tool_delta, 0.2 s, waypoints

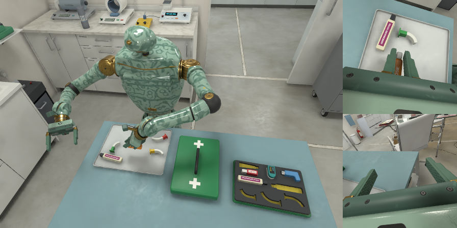R -548 769 567, 26 23 -94, -96 0 -27, 110. L -264 839 616, -67 73 10, 15 0 99, 17. Base. Camera 931, -3 72 70, 100 4 0

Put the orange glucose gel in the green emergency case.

R500499500 L497497448514500485483 B500500500
